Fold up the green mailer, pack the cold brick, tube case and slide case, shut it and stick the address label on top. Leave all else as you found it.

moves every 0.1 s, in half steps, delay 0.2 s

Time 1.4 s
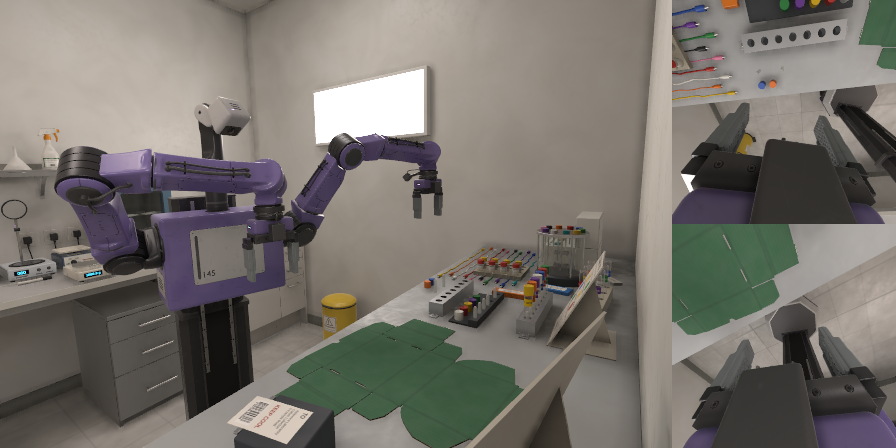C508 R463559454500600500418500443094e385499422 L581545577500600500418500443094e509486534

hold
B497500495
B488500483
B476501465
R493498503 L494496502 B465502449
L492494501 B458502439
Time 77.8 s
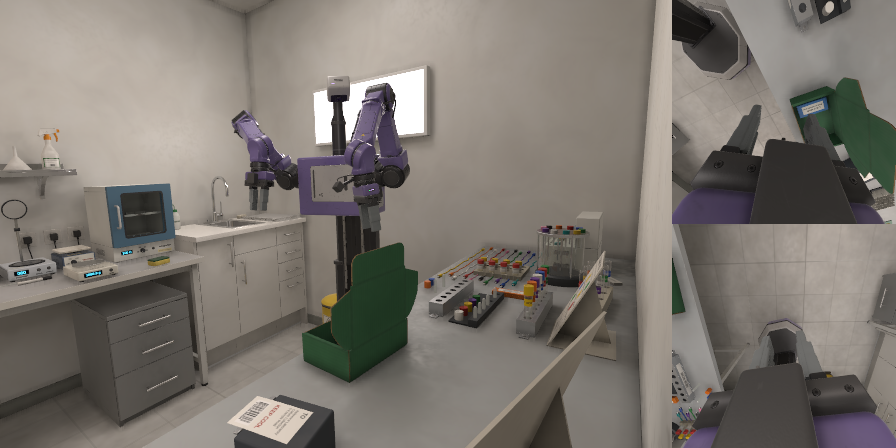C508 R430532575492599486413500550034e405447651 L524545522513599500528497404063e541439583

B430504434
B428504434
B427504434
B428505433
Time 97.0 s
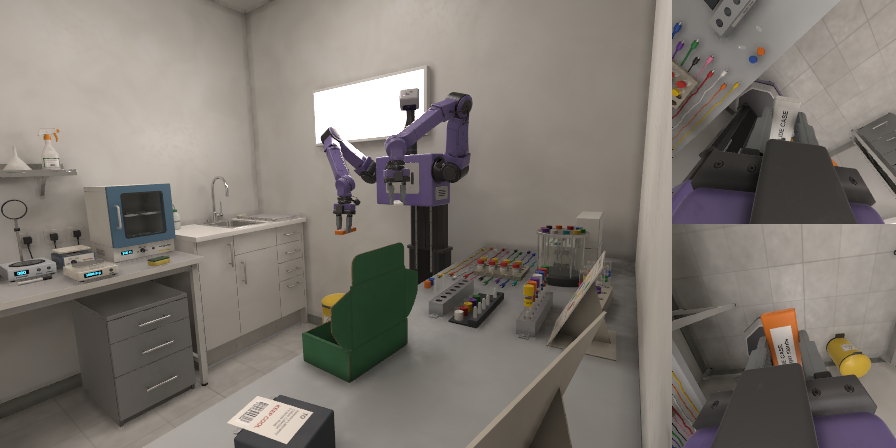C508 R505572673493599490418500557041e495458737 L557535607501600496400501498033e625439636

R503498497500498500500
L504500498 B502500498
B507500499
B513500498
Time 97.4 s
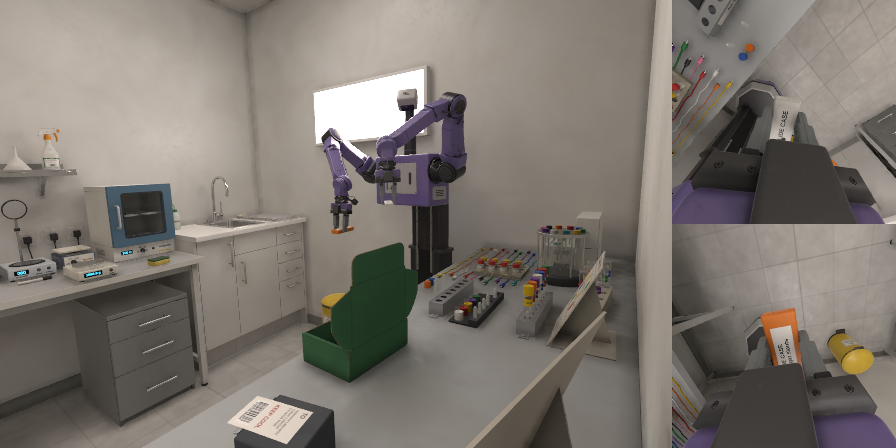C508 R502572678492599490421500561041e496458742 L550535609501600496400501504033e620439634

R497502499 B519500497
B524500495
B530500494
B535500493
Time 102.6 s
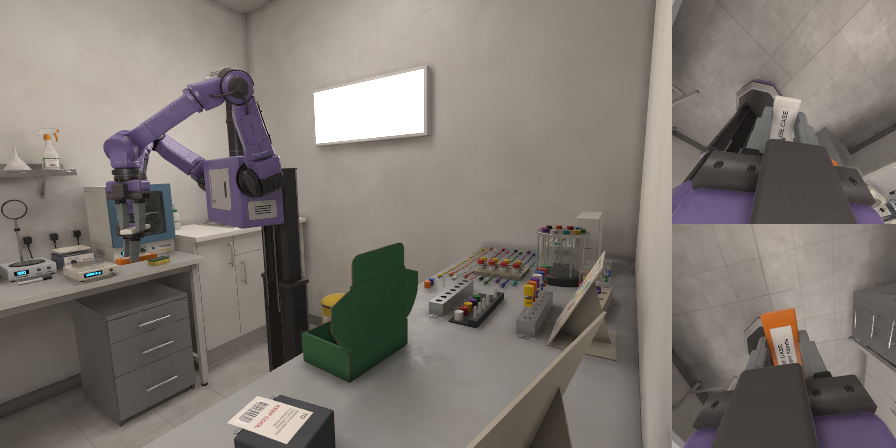C508 R318572561492599490421500562041e312458625 L365535491501600496400501505033e435439515

B512501572
L503500501 B513501575
B514501578
B514501581
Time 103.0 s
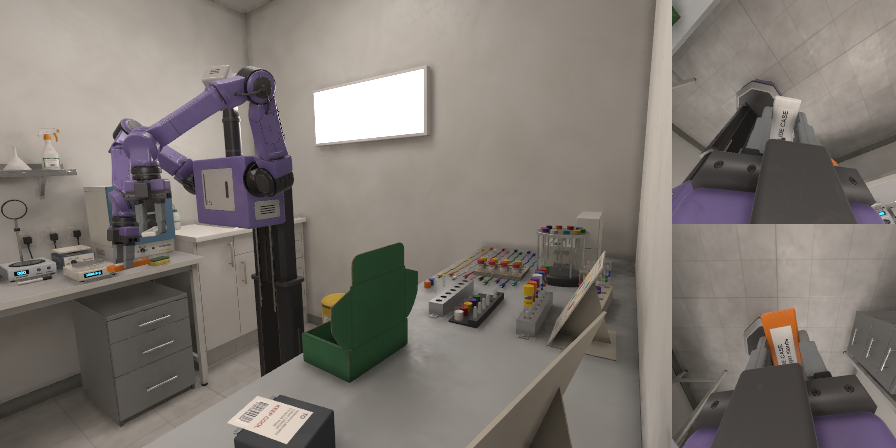C508 R325572538494599489410500544041e306458600 L386535479502600496401501485033e449439517

R501500497 L502500499 B514501583
B515501585
B515501586
B515501587
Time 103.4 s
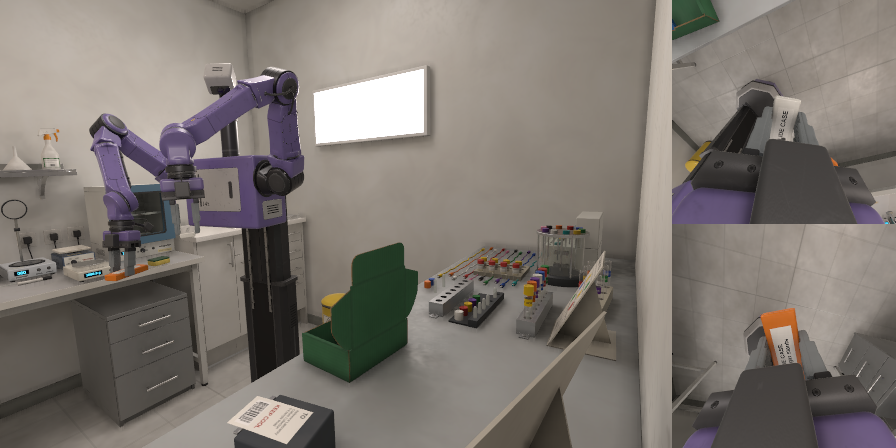C508 R340572513497599488402500522041e307458569 L412535471502600497407501462033e465439523

B515501587
R501498502 B515501587
B515501588
B515501587
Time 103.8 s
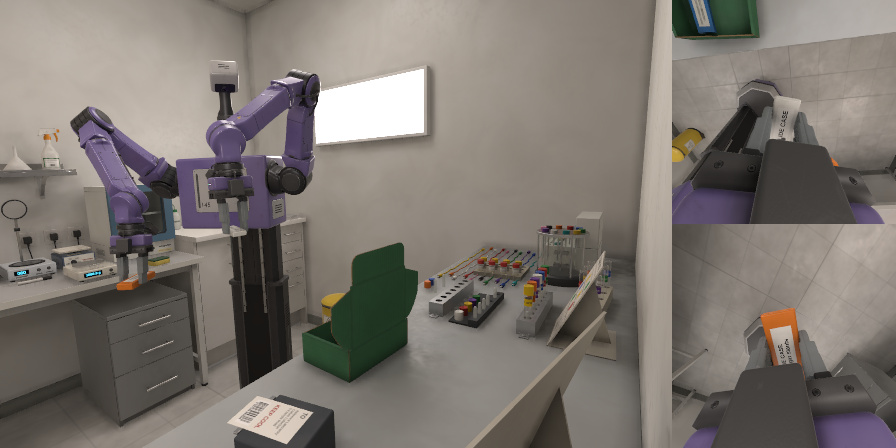C508 R361572491500599488400500496041e315458537 L443535469503600497420501440033e480439533

B515501585
B515501583
B514501582
B514501580
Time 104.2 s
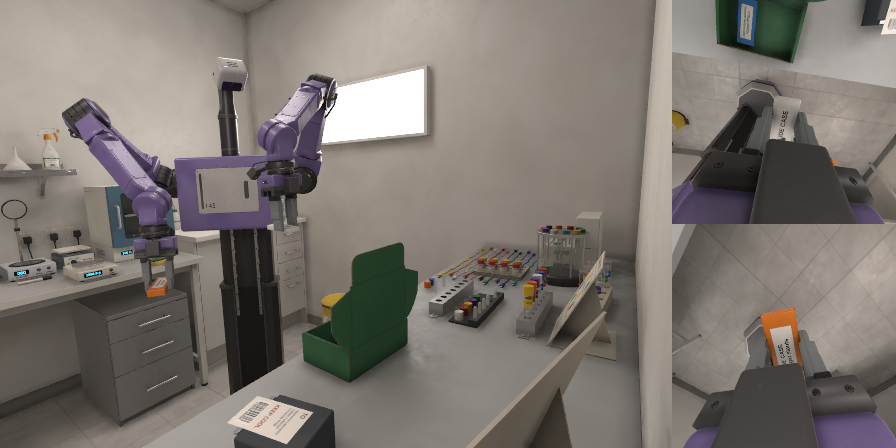C508 R388572476503599488404500471041e332458508 L472535475504600498438501421033e492439546

B513501576
B513501572
B512501569
B511501565
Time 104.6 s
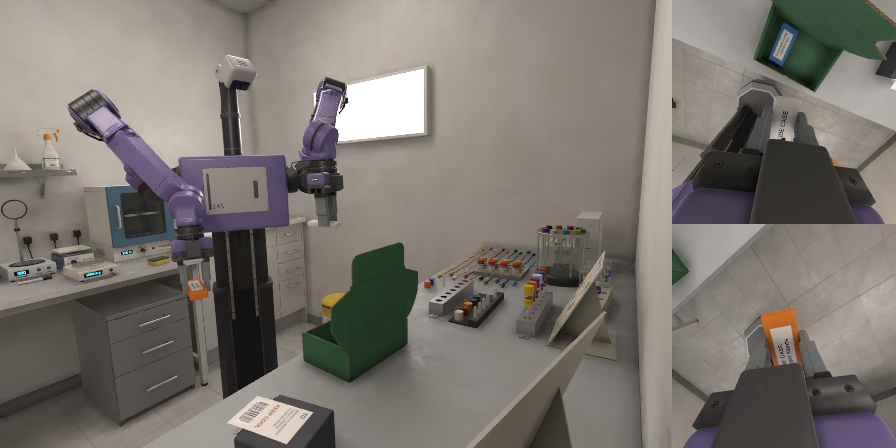C508 R418572468506599490415500447041e358458482 L500535489504600499461501408033e501439564

R498500501 B510501561
L498498501 B510501556
B510501552
B508501547
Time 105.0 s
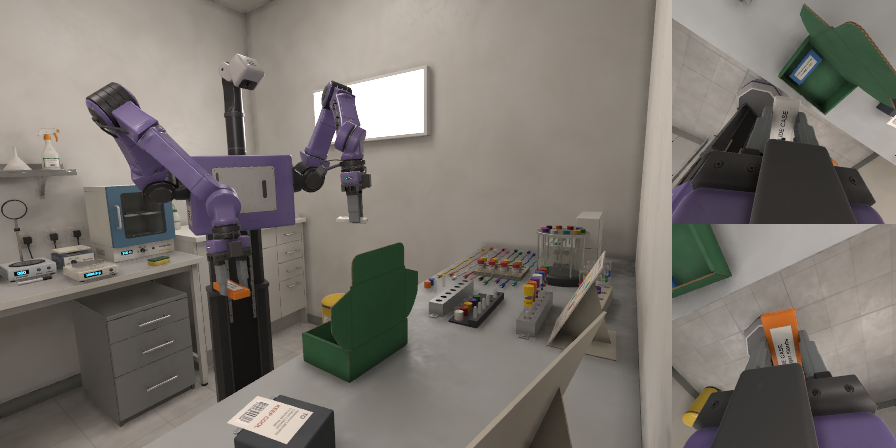C508 R438572467508599491426500433041e374458472 L515535501504600500477501403033e503439574

L499500498 B507501541
R498498501 B506501535
B506501530
B504501525
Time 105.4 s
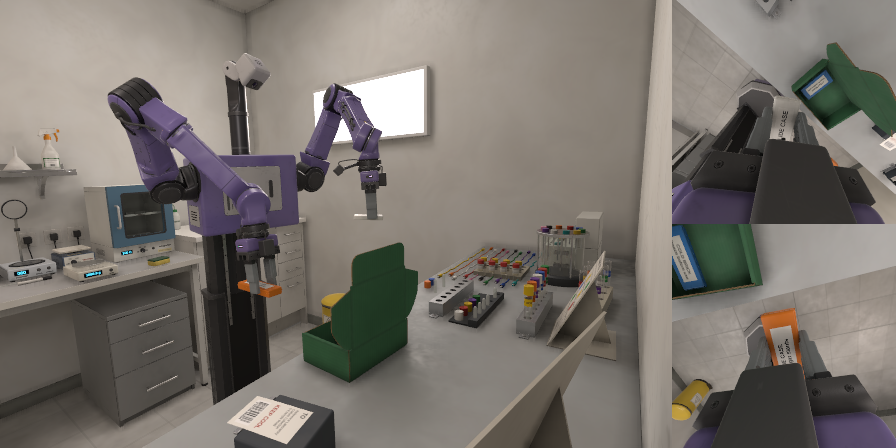C508 R455572469509599492436500423041e391458465 L527535514504600501491501400033e504439584

R497500499 B503501519
B502501513
L497498499 B501501507
hold
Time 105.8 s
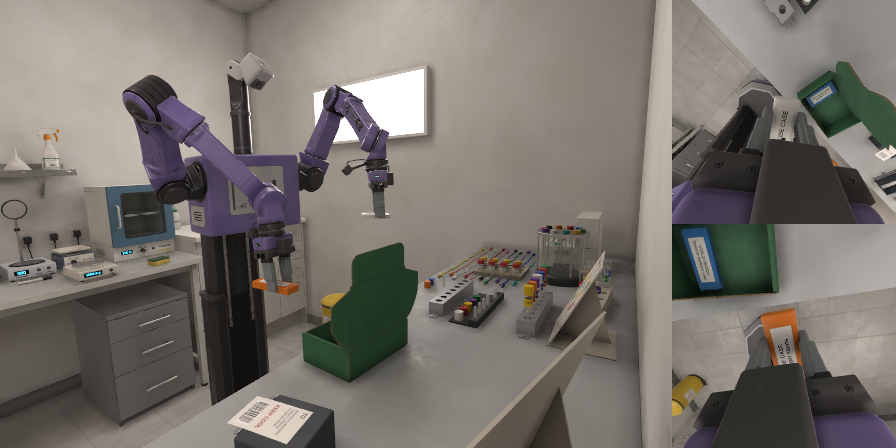C508 R464572471510599493442500419041e400458462 L532535521504600501499501400033e504439589

hold
hold
hold
hold
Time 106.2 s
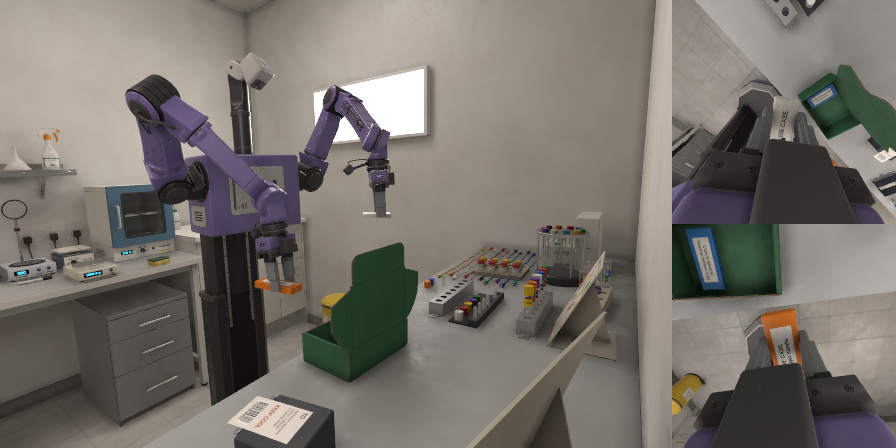C508 R465572471510599493443500418041e402458462 L532535522504600501500501400033e504439590

R534516488500504500500 L509538496500516500500 B500500500
R569534473500508500500 L516576491501534502500
R597550463500512500500 L523610488502548504500
R610556458500512500500e586572492 L531620485500552504500e574556460
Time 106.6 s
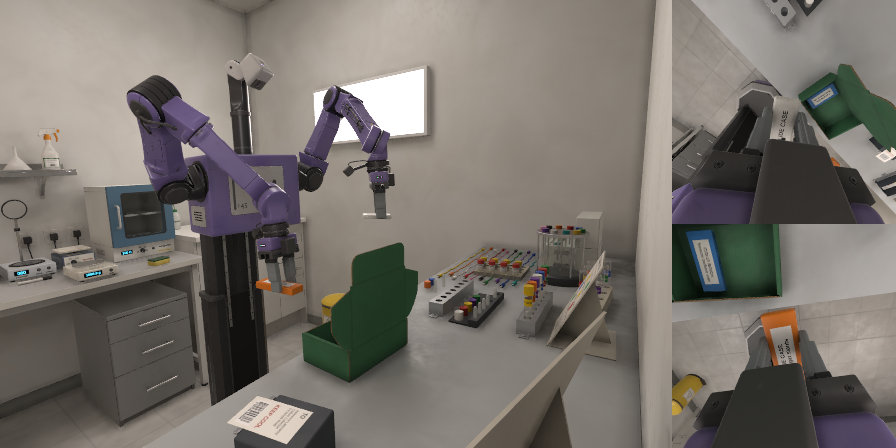C508 R467573470510599493442500419041e402459462 L533537522504600501496501400033e505439590

R612556457500512500500e582580494 L531622485499552503500e574564460
R610554458499512498500e577586498 L525620487499552503500
R607552459499512498500e576588505 L521620489499552503500
R601550462499512498500e570588512 L523620488499552503500
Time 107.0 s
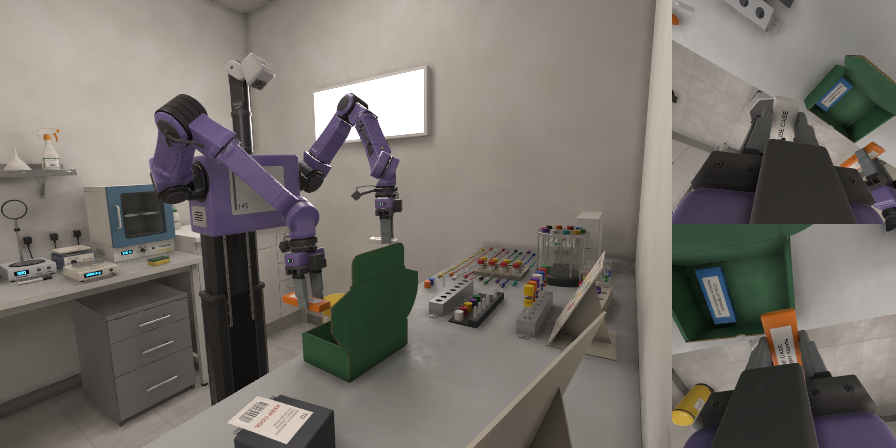C508 R485582463508599493437499423041e416469460 L538557519502600501468501405033e516448583

R574536471 L527620486499554503500
R543522484499506498500 L527616486499550503500
L518582492498536501500
R502500499 L507544495
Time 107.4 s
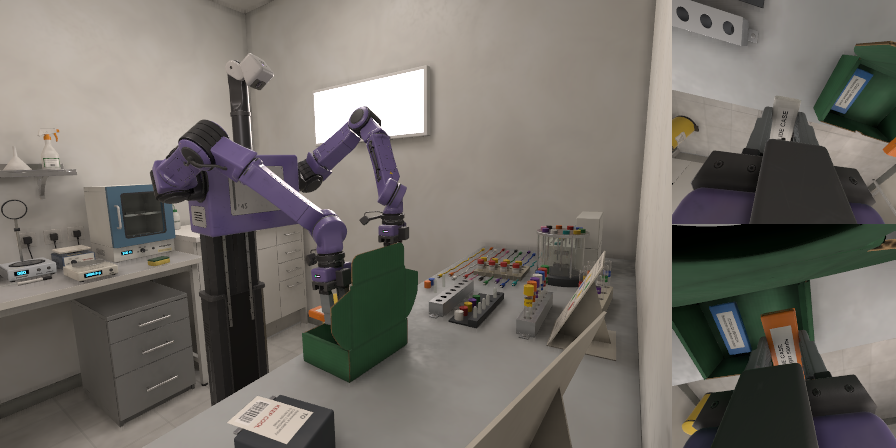C508 R500589458508599492432500427041e428483462 L542577517500600501441501419033e527461576

L499512498499508498500
hold
hold
hold
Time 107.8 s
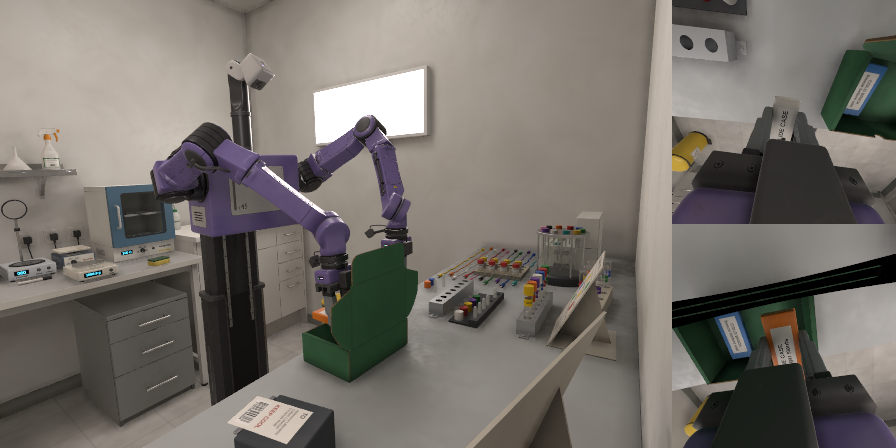C508 R501590458509599492431500427041e429485462 L543585516500600500432500427033e531468573

hold
R509536492
R517572484
R515600485
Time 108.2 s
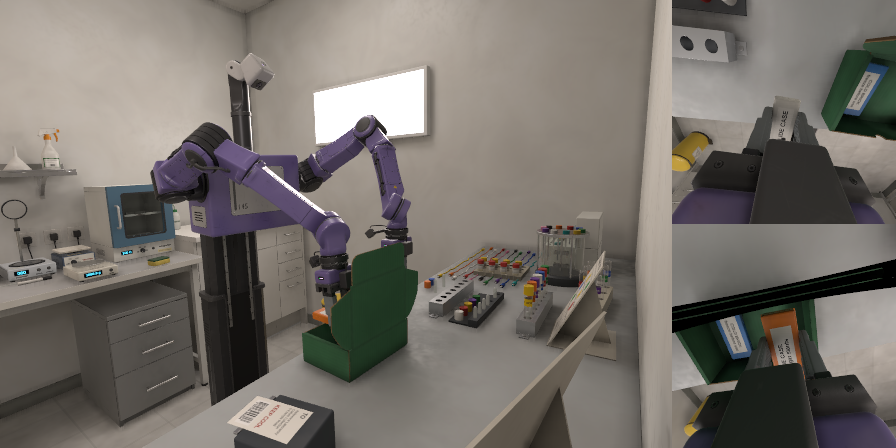C508 R501590457509599492431500427041e429485462 L543585516500600500432500427033e531468572

R513602490e527584508
R507590495e518572507
R502572499e511558506
R498550501
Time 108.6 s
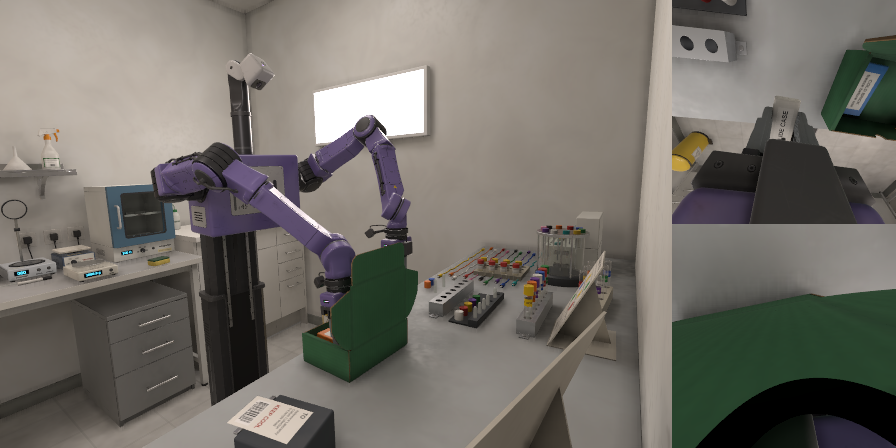C508 R504607455508599492431500427041e434499464 L543585516500600500432500427033e531468572

R498532501
R498520501
R500512500500500500510
R501504502500500500508
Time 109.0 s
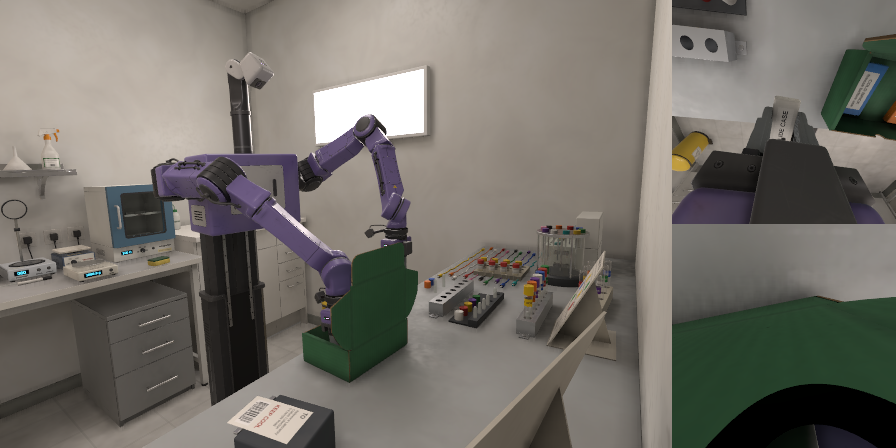C508 R504613455509599492431500427041e435504464 L543585516500600500432500427033e531468572

R501502502
hold
hold
hold
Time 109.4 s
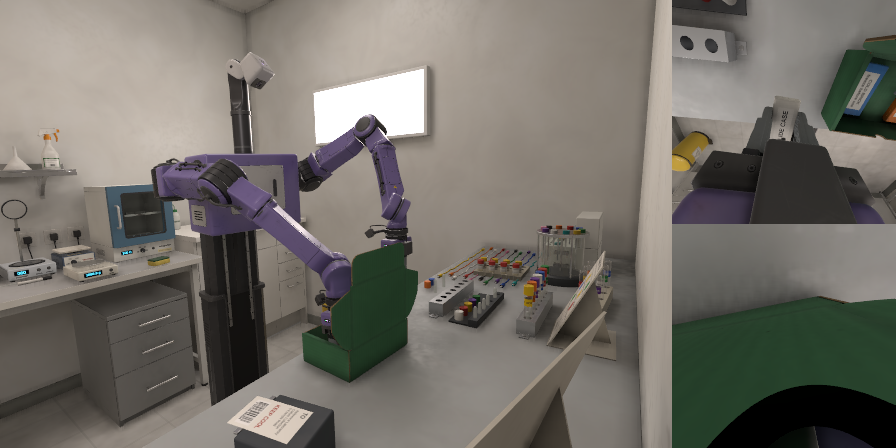C508 R504614455509599492431500427049e435505465 L543585516500600500432500427033e531468572

hold
R500464500 L470498469497500499500e489502479
R498428501 L439498439e473502451
R496392502 L417498411497500497500e458504427
R485382500 L410500399496500495500e450508417
R460394487503500503500 L411506392
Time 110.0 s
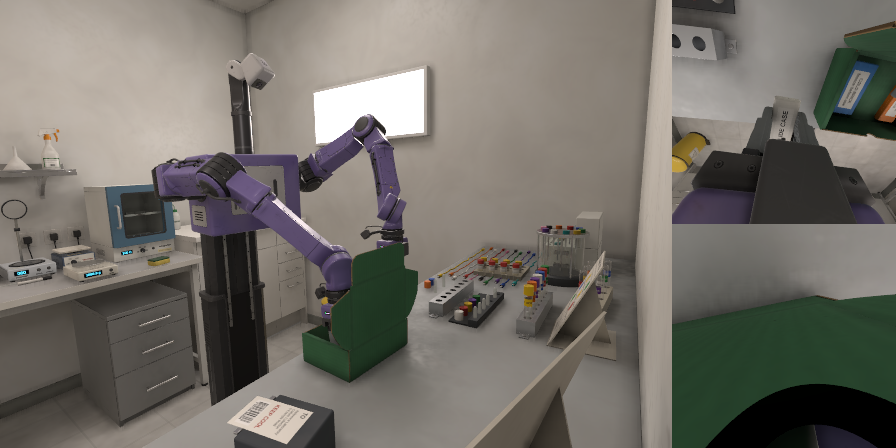C508 R504608455509599492431500427049e435501464 L538585511501600499432500427033e529468569

R433418470504500505500 L415512391494500496500
R408444452508500508500 L420516388
R392464439508500508500e410462451 L424518387494500496500
R385474433508500509500e405474451 L431522384
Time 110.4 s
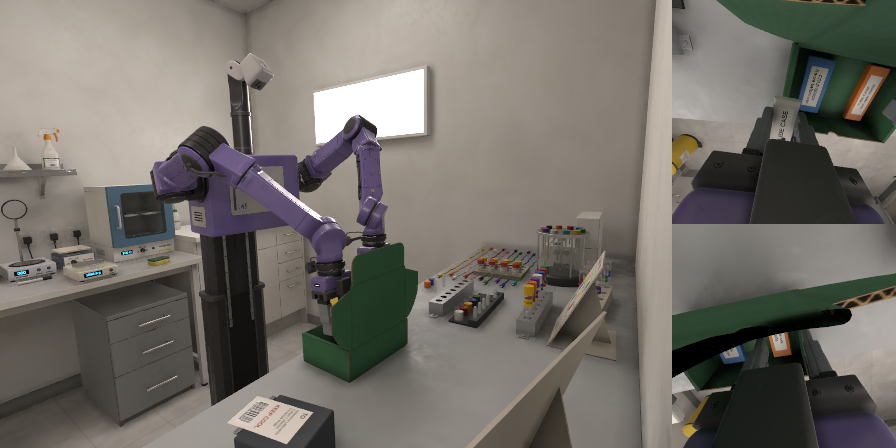C508 R497591453508599493431500427049e428487460 L524586493503600497432500427033e521470555

R382480431508500509500e403482454 L440530384496500495500
R382480432508500509500e404484462 L458556401
R388482436508500509500e409490469 L477582425495500498500
R419486456 L492600456
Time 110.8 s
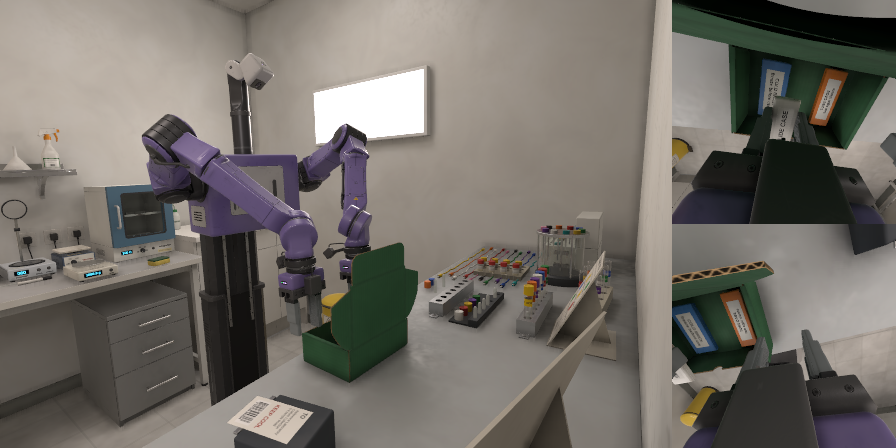C508 R479587442504600497431500427049e413481453 L513590474505600496432501427033e512479542

R455494476 L501604478
L504590494
R495500498 L504574500
L505552502
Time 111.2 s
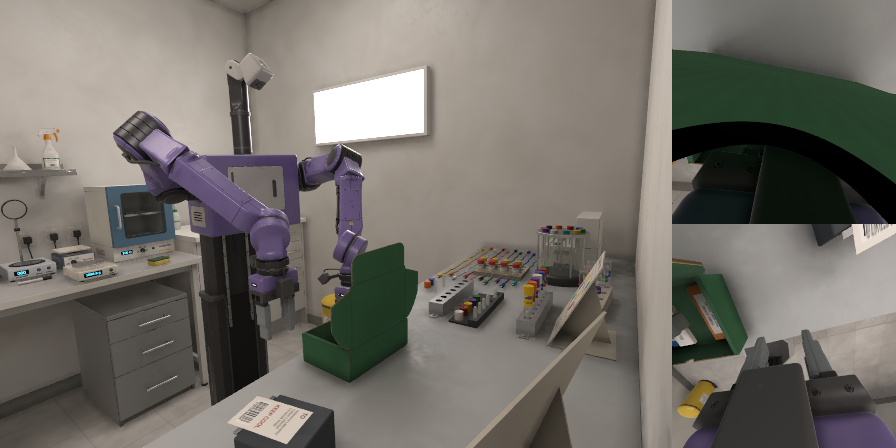C508 R467585435501600500431501427049e401479449 L511605466506600495432500427033e507495534

L503534501
L501518502
L503508501499500498510
L501504502502500499508
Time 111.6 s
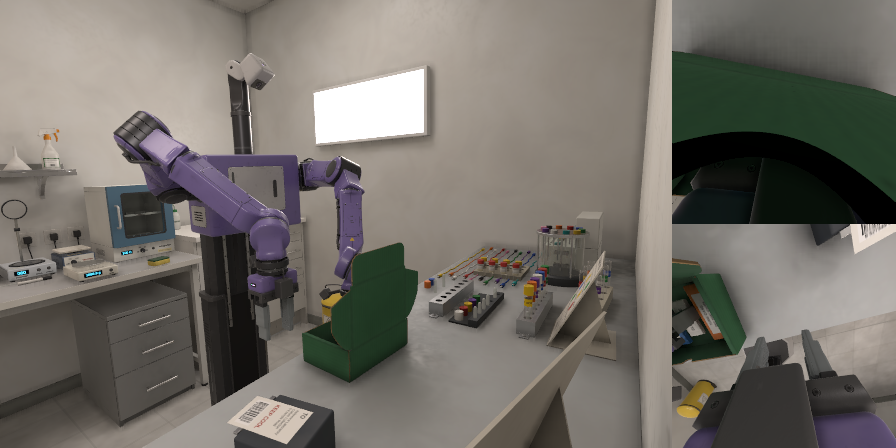C508 R466585435500600500431500427049e400479448 L512614466506600494432499427033e506503533

hold
hold
hold
hold
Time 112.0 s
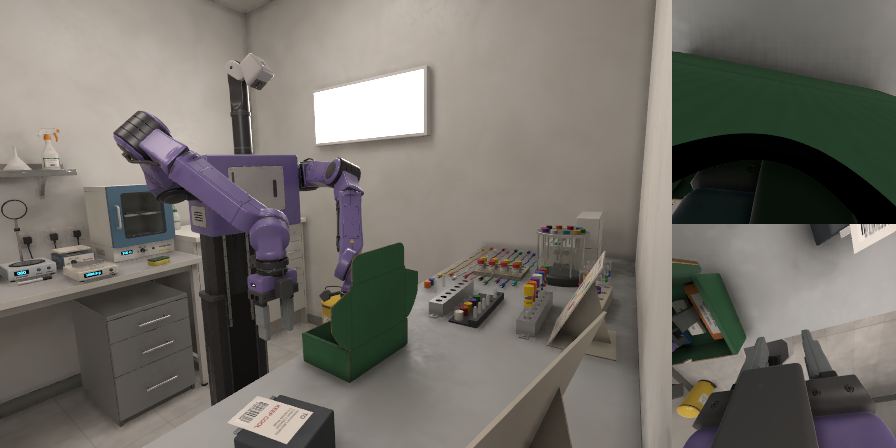C508 R466585435500600500431500427049e400479448 L512614467506600495432500427041e505504533

R521486489501470497497 L500462500e513468510
R542472480500442496500 L501422502
R558460473501418493500 L498384505498502501500
R563454474501410491500 L495370515500508500500
R562450476500408489500e508528494 L499372539500528500500
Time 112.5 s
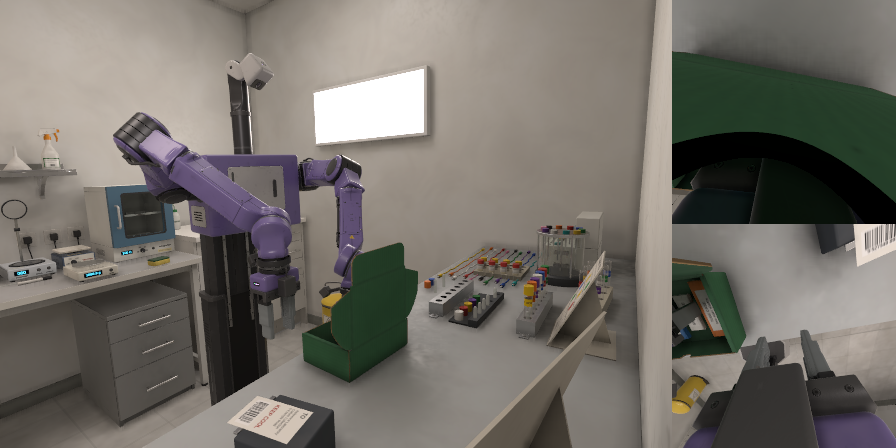C508 R469583433501600500441501419046e401481448 L512610467506600494432500427041e507500534

R561446481500408489497e511528495 L508380564500552500500
R561444485500408489500e516526497 L520392583498572501500
R563444489501410491500e525524502 L531398589498586501500
R563446495501410491500e533522506 L550406583496592502500
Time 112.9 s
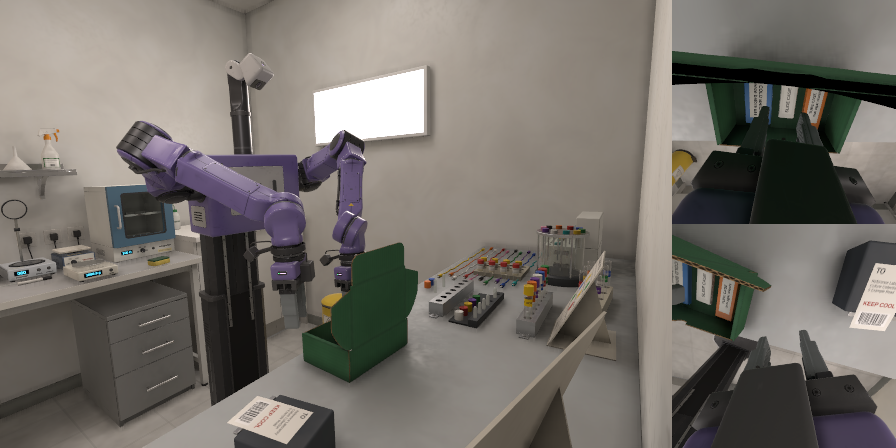C508 R479575429506600503489503401043e402485447 L512589471506600493423500436041e511481540

R565452501498408490497e541522509 L569412571498596501500
R567458511500408489500e545524514 L591420557498596501500
R566466518500412489500 L606428544497594499500
R548476517500438494500 L617436531497594499500
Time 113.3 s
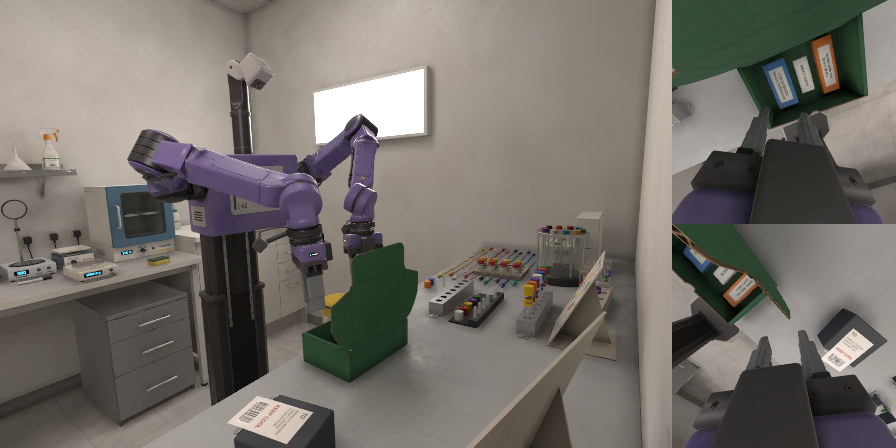C508 R489566428508599507540503408041e407489448 L519573485501599489402499480041e523470559

R526488511 L620446517497594499500
R509496505499488498500 L609470486498594501500e536568513
L596492460497588499500
L563506458498564501500
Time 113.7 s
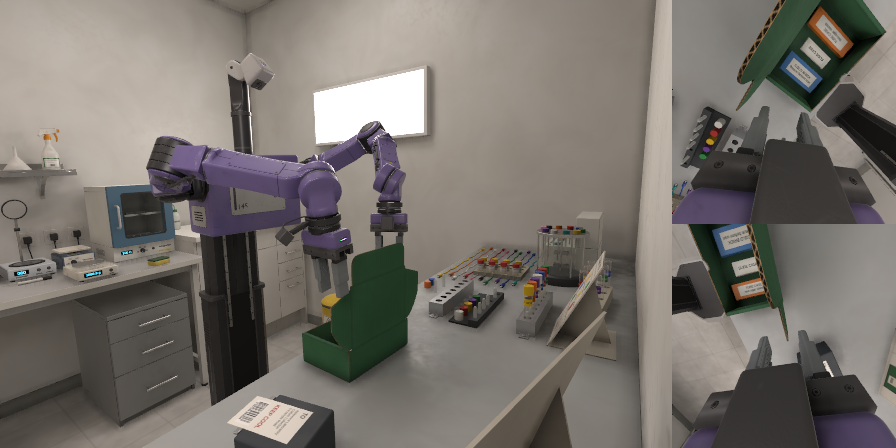C508 R498562430509599510572500431040e414492450 L537562491495599488406499533041e534474574

L533508471
hold
L501500497499504498500
hold
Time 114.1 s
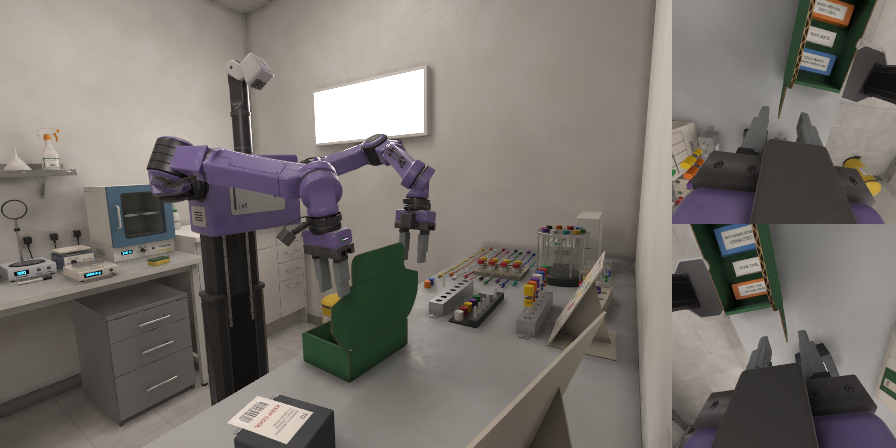C508 R498562430510599510573500432040e414492450 L549561485490599490426499567041e537484570

hold
R502526499503500503496 L502526499501500502495
R504550500504500505492 L504550500503500503491
R505564502 L505564502
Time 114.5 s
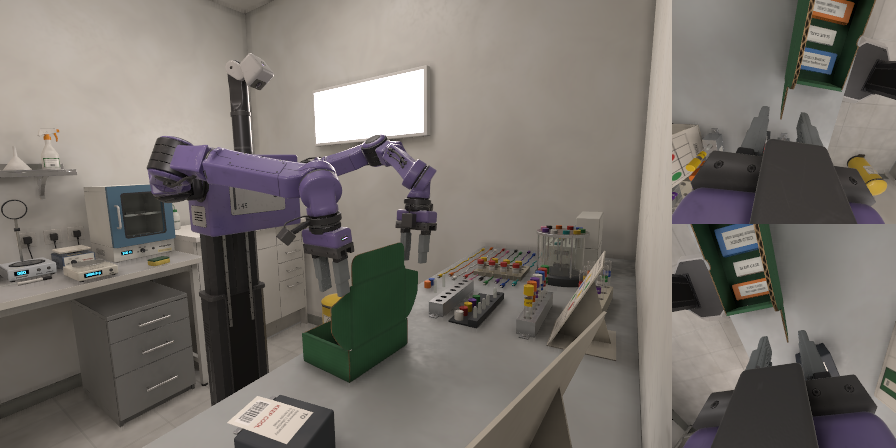C508 R498561431510599510573500432040e414492450 L549561485490599490427500569041e537485569

R504560500501502502494 L503560503501502502485
R501542502 L501542502
R498526501 L498524501500500500500e504520498
Le509528505
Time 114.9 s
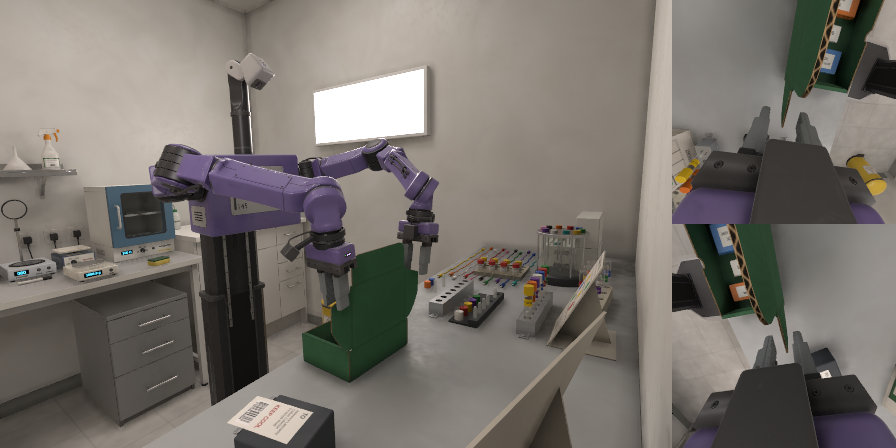C508 R499570431507599512573503432027e418496451 L550570485489599492427498569027e537489567

Le514540512
Le516550517
Le515556520
Le513560521
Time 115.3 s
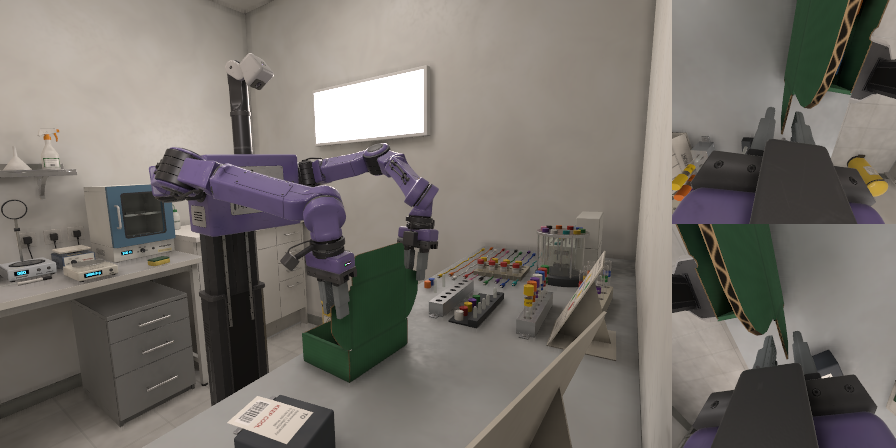C508 R499573431508599512572502431027e418498451 L550573485489599492428498569026e538493568

L500500500e511558515
Re502502499 L500500500500500500500e505560513
R500500500500500500474 L500500500500500500474e502558510
R498498501500506500500 L499500503500494500500e502542510
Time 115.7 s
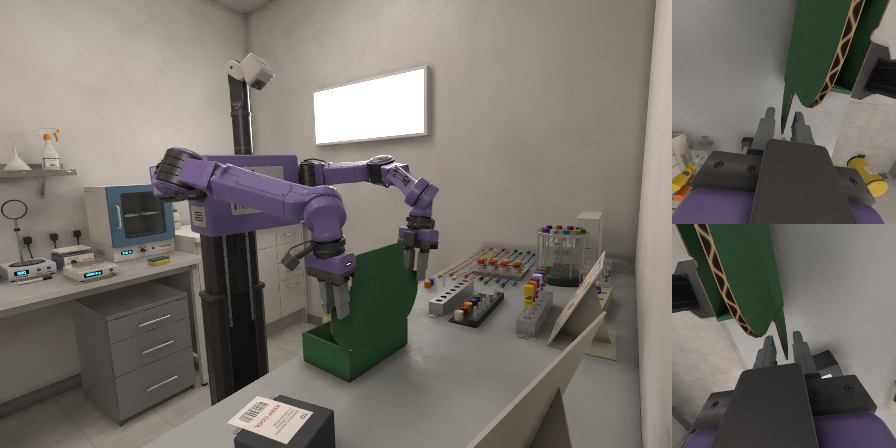C508 R499573431508599512572502431027e418498451 L550573485489599492428498569026e540502571

R495498504500512500500 L498500505500486500500
R489500511497526497500 L489500511497472497500
R484500518493540494500e458472483 L481500517493456494500
R479502528492562491500e447460481 L470500521491434493500
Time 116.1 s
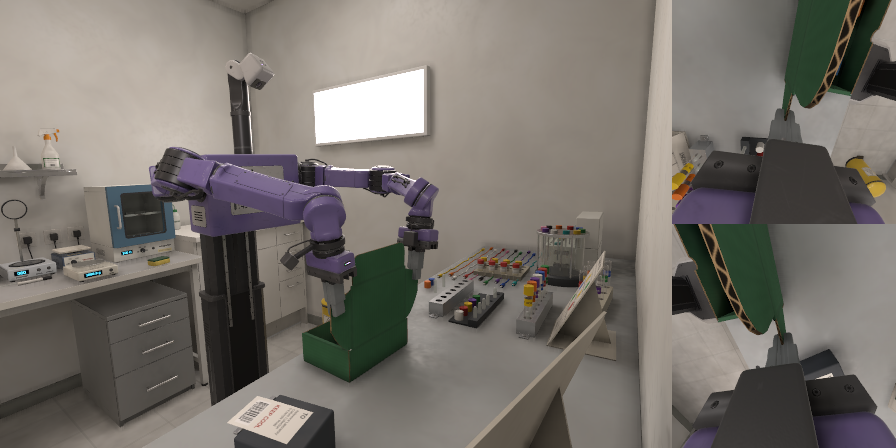C508 R499573431508599511570502429002e417497451 L550573485489599491426498567002e541510572

R476502536493580490500 L462502523489418494500
R477504544495596487500 L455504521487404495500e512480545
R480506550496604484500 L449506517485396495500e508478535
R483508553497608482500 L446508512481392497500e505482517
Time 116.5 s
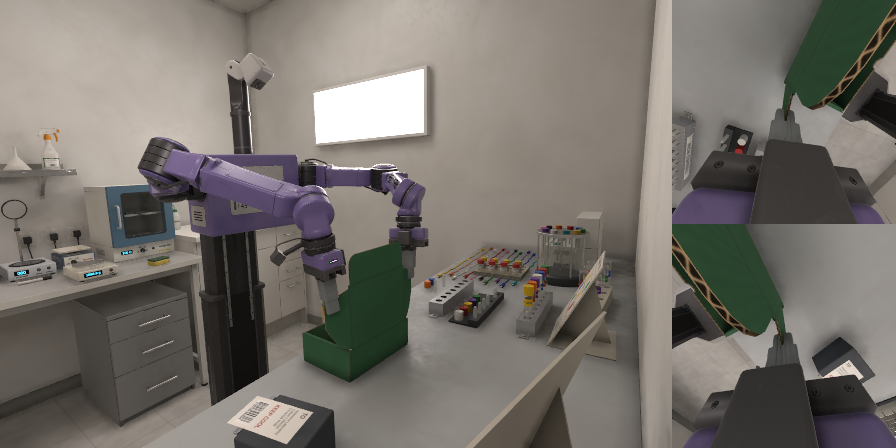C508 R496573435515599504546496411002e410491448 L546573488497599485408504540002e543508580

R490510554498608479500 L444510506480392498500e503484501
R496510552500604478500 L448510500478394499500e498488486
R502512547501598476500e533448536 L452512494476400499500e494490476
R503514542499586472500e560434570 L456514493471412497500e494496474
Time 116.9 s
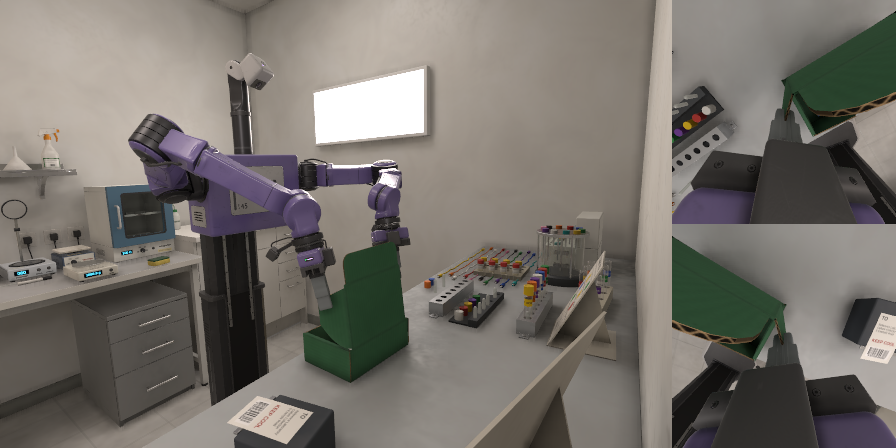C508 R493574443523597490487492401002e408479451 L538574491512597477402508481002e544504584

R501518539495574467500e572436587 L461518495469426494500e494502476
R494522533488554466500e570442590 L464522502464448487500e497512488
R485530530481534465500e542484543 L470528511463468479500
R480536526472516464500e517526495 L472534516462484471500
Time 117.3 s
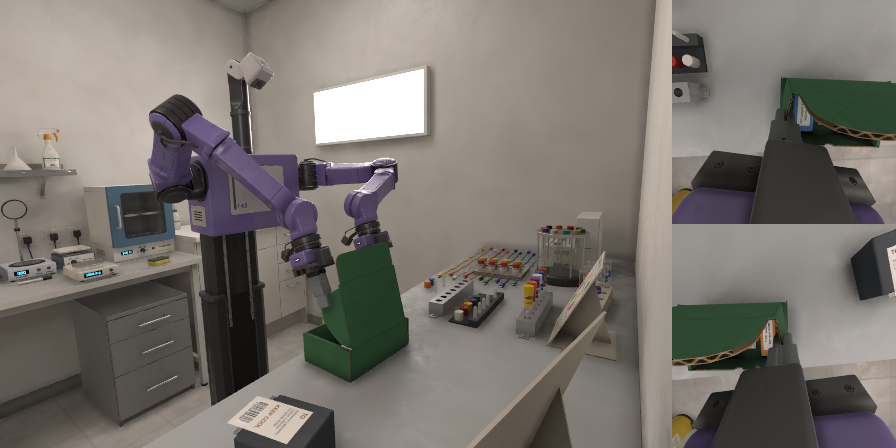C508 R493577450530592475439498421002e416468461 L530577490527592473426503433002e543503581

R479542522468508461500 L475540519461492464500
R480544519468504459500e504586448 L479544517462496462500
R484546518468502459500e502612443 L483544516462498462500
R489546515468502461500e498628444 L487544514463498464500
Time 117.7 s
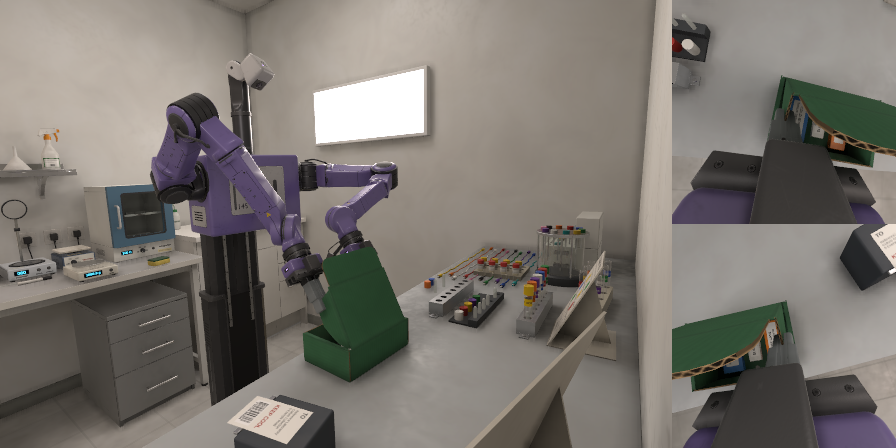C508 R490581455543579457429501430002e421469464 L525582492544580460435497424002e543508580

R490542513470500465500e493632453 L488540512466500465500
R493532509478500473500e487610464 L491530508474500474500
R495520504486500482500e485576476 L493518505484500483500
R499510503e490540487 L496508502492500491500
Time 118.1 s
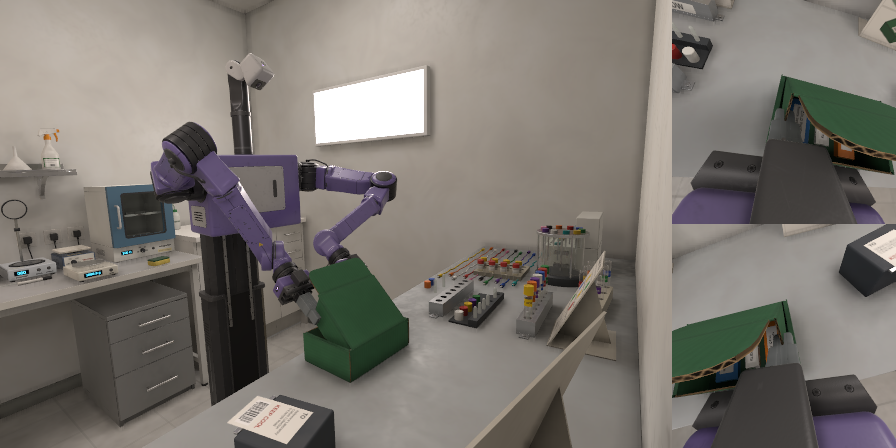C508 R488589457559559444429504430002e421487455 L523589495560559446435495424002e542517578

R498504501497500497500e496520495
Re497508497
hold
hold
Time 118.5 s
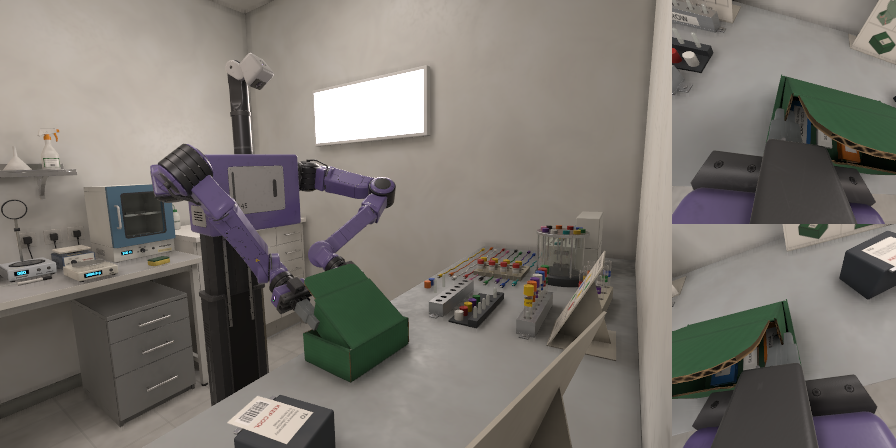C508 R487591458563550441429505429002e419497452 L522591495564550442435495424002e540521577

L497500499500500500518
R500500500
hold
L501500502
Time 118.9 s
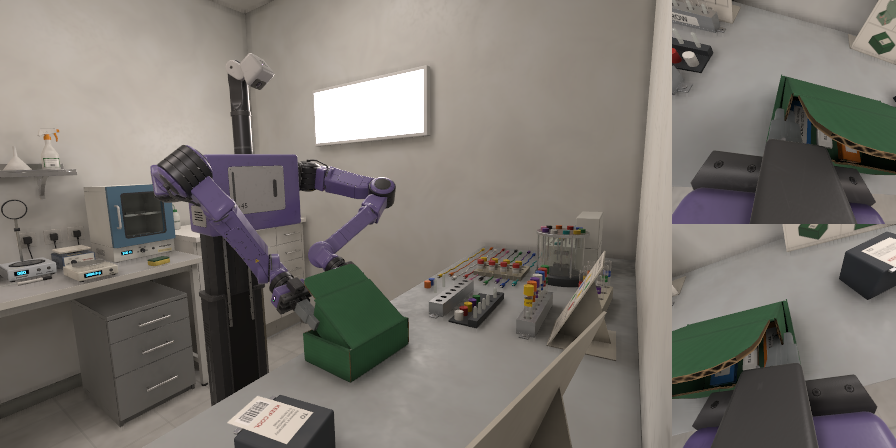C508 R487591458563550440429505429002e419497452 L522591495564550442435495425006e540522577

L501498502
L493488509
L485476517
L485468532
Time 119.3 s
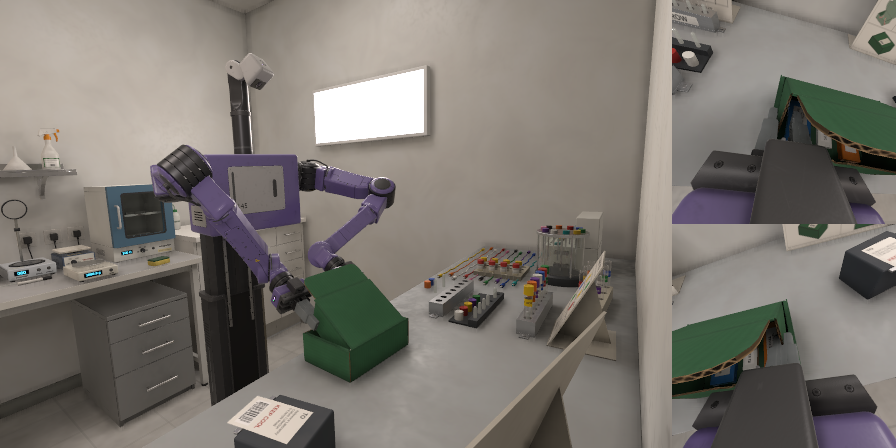C508 R487591458563550440429505429002e419497452 L522591495564550442435495425020e540522577

L493466546503502501503
L522468569517504508500
L553470580533510521506e532416617
L576478552539516542500e525402637
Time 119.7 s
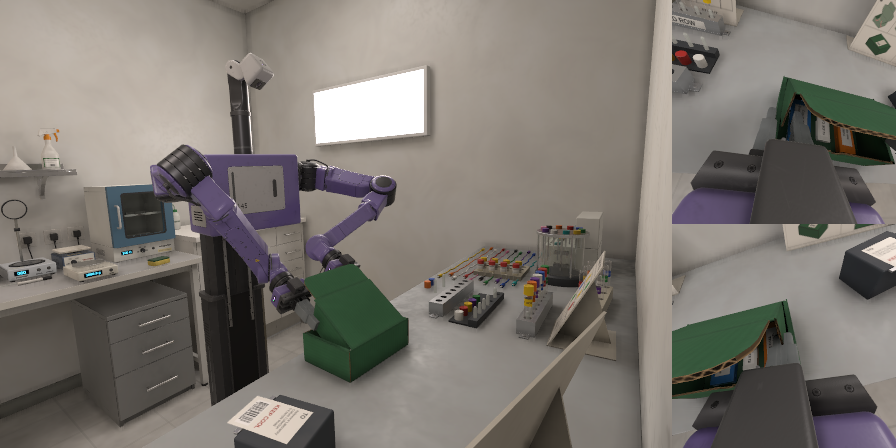C508 R487591458563550441429505429002e419497452 L520586501563551442434496425023e541520580

Re500502500 L586484509535522563510e510404622
L582488468527526573500e500418578
L574486445518528573500e497438534
L564486425507532569515e498460490
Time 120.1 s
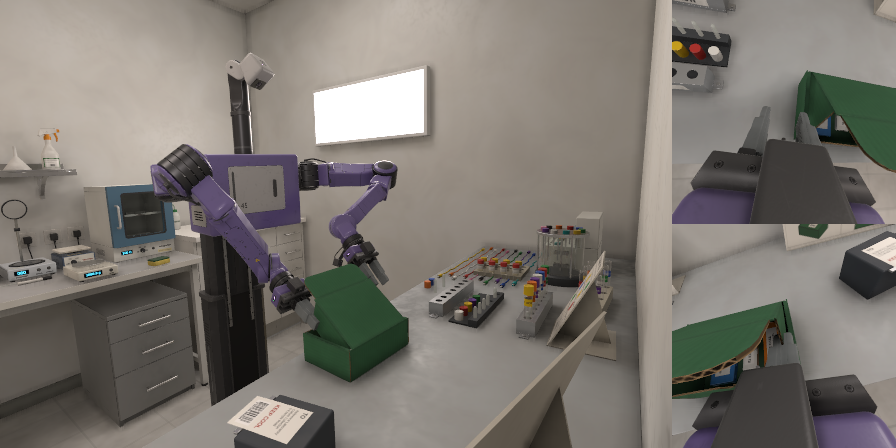C508 R487591458563550441429505429002e419497452 L532584509543576451429495430039e545506599

L554490406498536562500e501494461
L542496384488540555515e502540434
L531504372482542551500e496576415
L508516371475544548511e487604403
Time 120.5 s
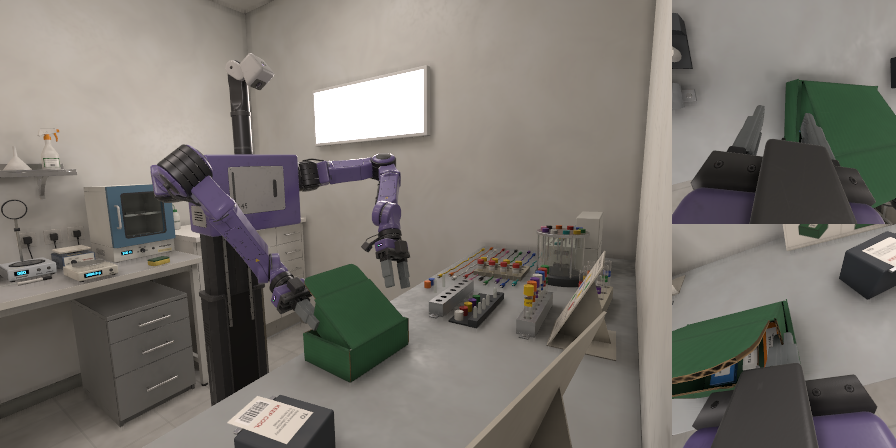C508 R487591458563551441429504429002e419497452 L542583497502587451424470443067e545499601

L480528376470544543500e473616401
L452540386466540538507
R500500500 L431546399466536532500
L423552420471528523500
